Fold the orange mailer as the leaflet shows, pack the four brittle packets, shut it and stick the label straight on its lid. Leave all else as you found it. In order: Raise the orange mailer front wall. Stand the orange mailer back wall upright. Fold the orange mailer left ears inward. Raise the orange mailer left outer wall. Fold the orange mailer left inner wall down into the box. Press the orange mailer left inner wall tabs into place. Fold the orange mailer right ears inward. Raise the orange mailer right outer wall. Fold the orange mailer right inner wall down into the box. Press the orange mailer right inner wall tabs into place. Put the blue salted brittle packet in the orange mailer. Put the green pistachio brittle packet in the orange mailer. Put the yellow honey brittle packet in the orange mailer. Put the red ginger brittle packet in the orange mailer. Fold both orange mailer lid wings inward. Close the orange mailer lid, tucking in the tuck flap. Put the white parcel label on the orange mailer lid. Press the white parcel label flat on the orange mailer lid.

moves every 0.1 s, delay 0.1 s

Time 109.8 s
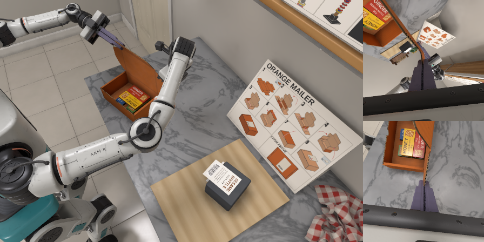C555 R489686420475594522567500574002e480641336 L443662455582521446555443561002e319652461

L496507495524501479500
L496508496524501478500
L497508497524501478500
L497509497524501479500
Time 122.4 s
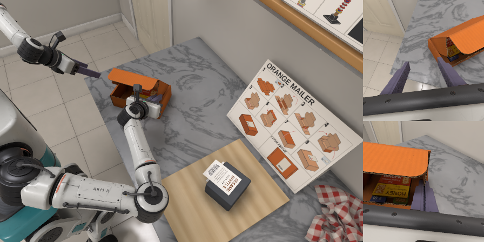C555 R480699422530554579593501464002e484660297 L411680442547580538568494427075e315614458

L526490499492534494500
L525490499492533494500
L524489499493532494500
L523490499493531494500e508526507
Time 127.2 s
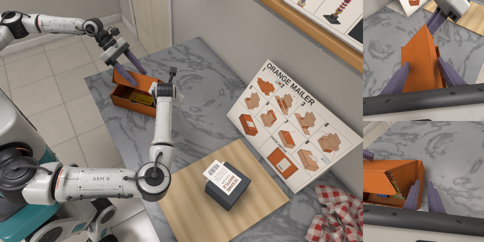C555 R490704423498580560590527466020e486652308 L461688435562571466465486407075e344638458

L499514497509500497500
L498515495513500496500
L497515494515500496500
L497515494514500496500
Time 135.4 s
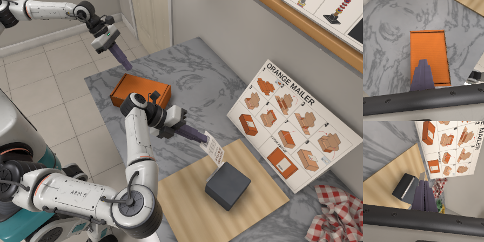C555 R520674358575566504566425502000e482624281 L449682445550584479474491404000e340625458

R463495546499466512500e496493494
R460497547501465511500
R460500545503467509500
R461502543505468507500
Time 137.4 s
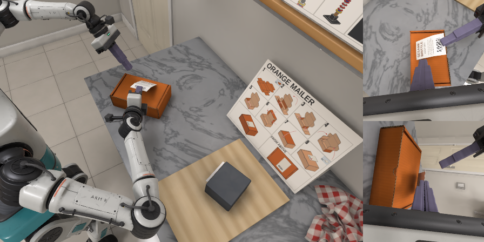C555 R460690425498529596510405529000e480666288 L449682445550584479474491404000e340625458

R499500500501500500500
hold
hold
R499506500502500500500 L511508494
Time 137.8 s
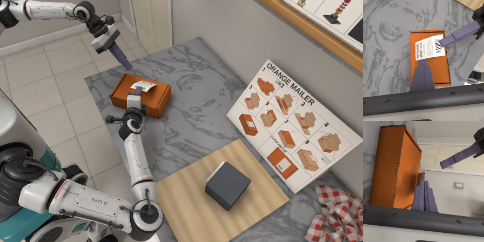C555 R460691425498528596510405528000e480667288 L449682445550584479474491404000e340625458

R499512499504500499500 L521515488500499500500
R500514498504500499500 L524517487
R500511498503500499500 L521514489
R500510498503500499500 L519514491
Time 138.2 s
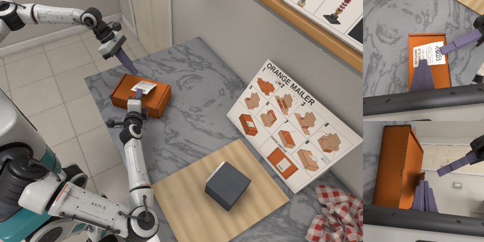C555 R459695424498523597509403523000e474678285 L457687441550584479475491404000e349628455

R499510498503500499500 L519516491501499499500
R499510498502500499500 L519517492
R500509498502500499500 L517518494
R500506499 L510517497
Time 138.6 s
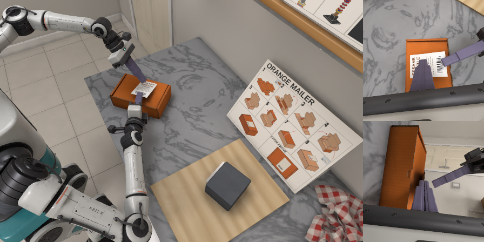C555 R459699424498520598507402520000e469684283 L465695437550584480475492403000e357632452

L503516499
L500513500
L500512500
L500510500
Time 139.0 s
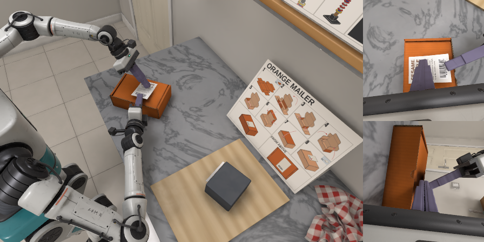C555 R459700423498519598507402519000e468685282 L467701436550584480475492403000e358636452

L500507500
L500506500
hold
hold
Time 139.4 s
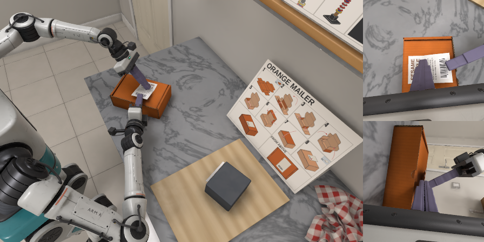C555 R459701423498520598507402520000e469685283 L467703436551584480475492403000e358636452

R500499500501500500514
hold
L500506501500500501500
hold
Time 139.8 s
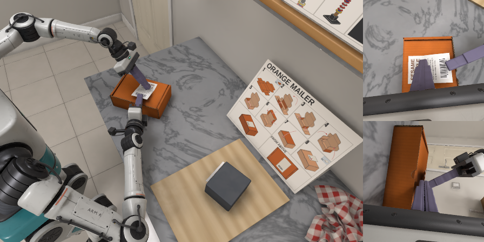C555 R459700423498519598507402519011e468685282 L467703436551584480475492403000e358636452

hold
hold
hold
R500499500
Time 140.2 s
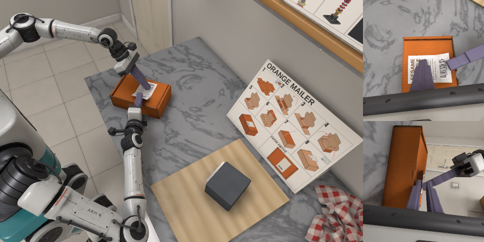C555 R459700423498519598507402519014e468685282 L467703436551584479475491404000e358636452

R500498500e498502500
Re498502500
R500500496 L500500501
R500497488e497499488 L501494503
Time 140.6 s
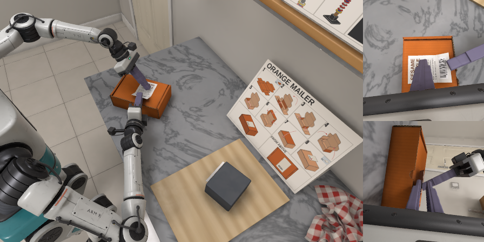C555 R459700423498519598507402519014e468685281 L467703436550584479475491404000e358636452

R499495482e494498482 L503491508
R498496481e494496480 L505494514
R511491480498503500500e496492480 L505502514
R532481477495508500500e498488479 L503510508
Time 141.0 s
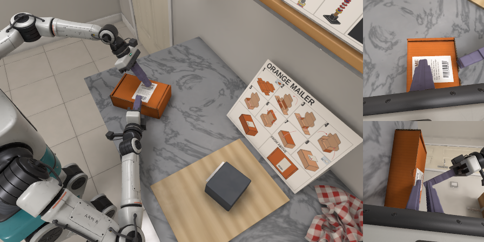C555 R459698415499519598507402519014e465683273 L468701441550584480475491403000e360637451

R545474475493510501500e503481480 L501509502
R548473474492511501500e509471482 L500505500
R548474475492512501500 L499501498
R546475477493511501500 L498495495
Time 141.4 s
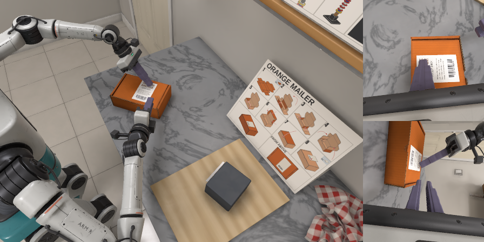C555 R478686404514530594512405529014e469671265 L469703442551584480475492403000e360638451

R534481483495508501500 L495492484
R516490492498504500500 L490495472e491484504
L489503472e491490504
L494509485e496501502
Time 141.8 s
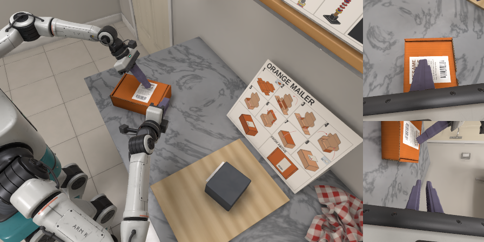C555 R490680398522536591516407533014e471663262 L466701433550584480475492403000e357633452

L499511496e500504500
L500506500
L500500499
L499494498
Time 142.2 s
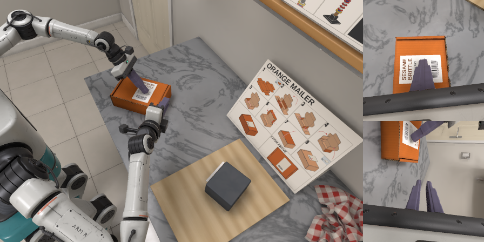C555 R490680398522536591515407533014e471664262 L465703431551584480475492403000e357634452

L497492492
L495494485
L495503486
L498510493
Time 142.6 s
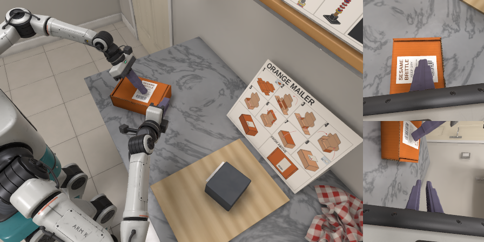C555 R490680398522536591516407533014e471664262 L463701426550584480475492403000e356631453

L500510499
L500505500
L500500499
L499494498
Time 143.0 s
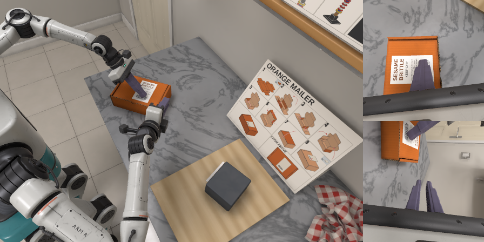C555 R490680398522536591515407533014e471664262 L463703426551584480475492403000e356632453

L497491492
L495495485
L495503486
L498510493
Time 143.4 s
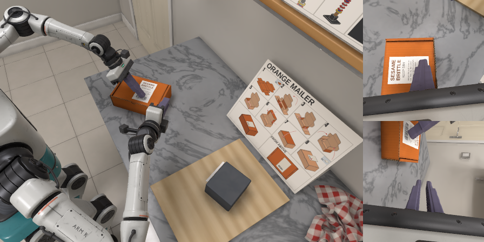C555 R490680398522536591516407533014e471664262 L461701421550584480475492403000e356630453

L500510498
L500505500
hold
hold
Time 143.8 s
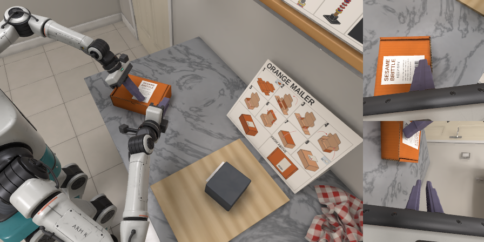C555 R490680398522536591515407533014e471664262 L461704420551584480475492403000e356631453

hold
R500500500500500500536 L497482501500500500540
L492462504500500500540
R500500500 L478459510500500500540
R500500500 L464471516500500501540
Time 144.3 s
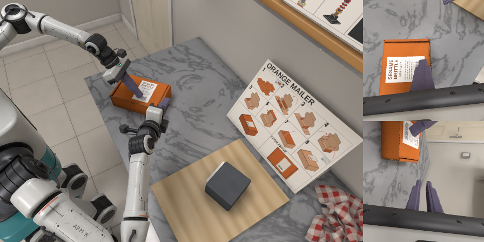C555 R490680398522536591515407533018e471664262 L458693422551584480475492403010e350625455

L458477519500500500529e457487512
L457478519e454490510
L457478519e455493507
L460480518499501501500
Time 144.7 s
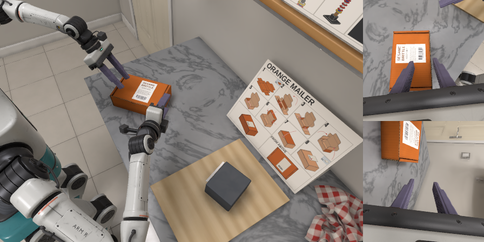C555 R490680398522536591515407533050e471664262 L440683430551584481476492403050e330620459

L475488511
L491497503
hold
hold
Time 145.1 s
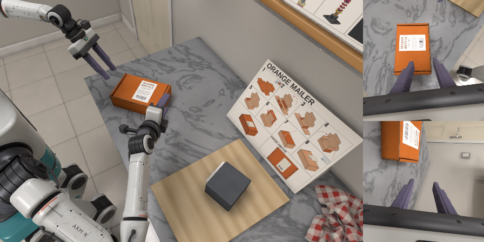C555 R490680398522536591515407533050e471664262 L431678433551584479475491404050e323620460

hold
hold
hold
hold
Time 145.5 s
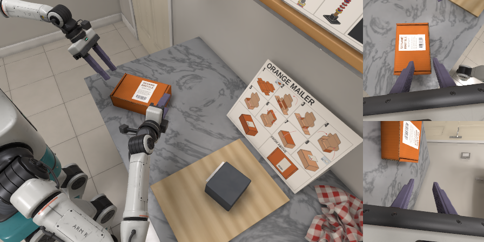C555 R490680398522536591515407533050e471664262 L431678433550584479475491404050e323620460

hold
hold
hold
hold
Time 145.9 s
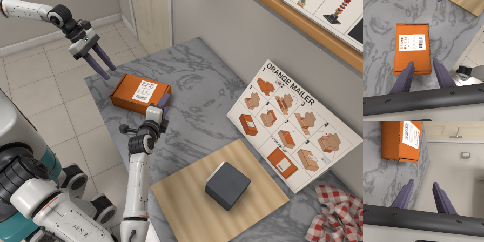C555 R490680398522536591515407533050e471664262 L431678433550584479475491404050e323620460

done
